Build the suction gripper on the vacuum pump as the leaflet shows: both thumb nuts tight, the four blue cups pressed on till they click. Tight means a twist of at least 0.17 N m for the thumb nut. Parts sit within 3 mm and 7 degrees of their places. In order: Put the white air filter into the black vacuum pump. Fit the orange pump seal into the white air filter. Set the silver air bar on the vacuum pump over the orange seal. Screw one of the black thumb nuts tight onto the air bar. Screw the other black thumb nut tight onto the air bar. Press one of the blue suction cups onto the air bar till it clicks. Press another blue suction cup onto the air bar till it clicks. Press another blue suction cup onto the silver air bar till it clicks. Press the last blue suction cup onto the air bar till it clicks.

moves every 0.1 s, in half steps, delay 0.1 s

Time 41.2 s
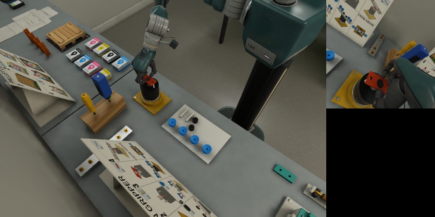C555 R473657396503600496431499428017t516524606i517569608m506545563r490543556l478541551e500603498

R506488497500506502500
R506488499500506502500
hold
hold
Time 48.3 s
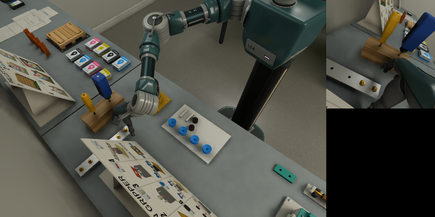C555 R448674351485597484427500569096t516488623i523604625m506602626r490540566l478539560e487614422

hold
R502504498t500505501i500491501m500494500
R500512498t500511501i500486501m500488500
R501518496t500513501i500486500m500488500
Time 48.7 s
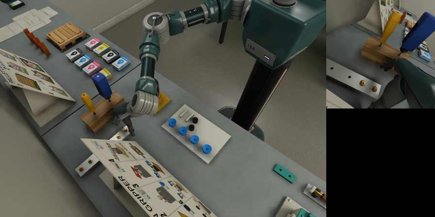C555 R448675351485597484427500569095t515491624i523600625m506602625r490540566l478539560e487614422

R501520496t500513500i500488500m500488500
R501520496t500513500i500488500m500488500
R501518496t500512500i500494500m500488500
R501518496t500506500i500495500m500495500
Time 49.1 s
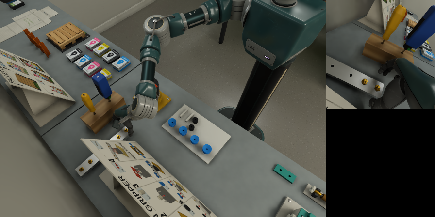C555 R447679351485597484427500569062t515508624i523583625m506586625r490540566l478539560e488616421

R501518496t500501500i500499500m501500500
R501520496t500504500i500496500m500499500r500501499l501501499
R501518496t500501500i500499500m500498500l501500500
R501518496t500503500i500498500
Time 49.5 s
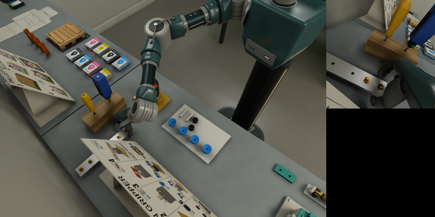C555 R447683350485597484427500569053t515513624i523580625m506582625r490540566l479539559e488618420

R500514498t500499500i500501500
R500510498t500499500m500499500
Rt500499500
hold
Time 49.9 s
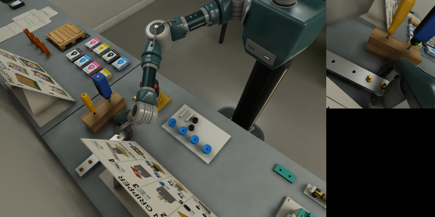C555 R446686349485597484427500569052t515513624i523580625m506581625r490541566l479539560e489620419

hold
Rt500505500i500495500m500495500
hold
Rt500505500i500495500m500495500
Rt500504500i500495500m500495500
Rt500504500i500495500m500495500
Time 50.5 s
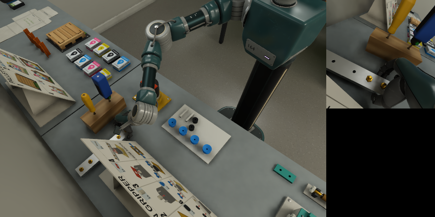C555 R447686349485597484427500569043t515517624i523575625m506576625r490541566l479539560e489620419

Rt500504500i500495500m500495500
Ri500499499m500498499
Rt501512498i500496499m500496498r500500498l500500498
Rt501520495i499492498m500492497r500500497
Rt501520495i499491498m500491497l501500497
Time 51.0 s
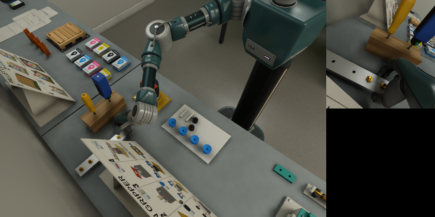C555 R447686349485597484427500569038t515520624i524573625m506573625r490541565l479539559e489620419

Rt501520495i499489498m500489497r500500497
Rr500500497l501501497
hold
Rr500500497l500500498
Rl500500498
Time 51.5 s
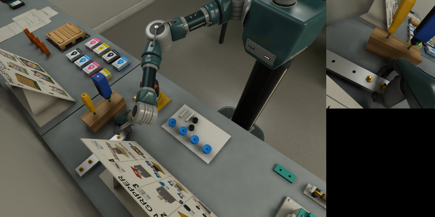C555 R447686349485597484427500569037t515521624i524572625m507572625r490540560l479540555e489620419

R504498502
R508496513500496500500r500501498l500501498
R513494528500492500500
R518494545500486500500
R521496555500480500500m499490497r500501499l500501499
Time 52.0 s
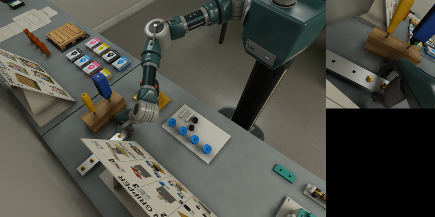C555 R448686352485597483426500567037t515521624i524572625m507572625r490541558l479540552e488619422

R523498559500478500500
R523498559500480500500
R520498549500482500500r499501499l500501499
R515498538500486500500
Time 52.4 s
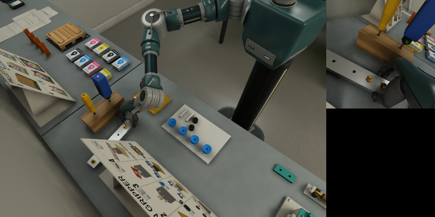C555 R452686363487597481417500556037t515521624i524572625m506572625r490542557l478541551e484617437

R511498522500492500500
hold
hold
R502498498
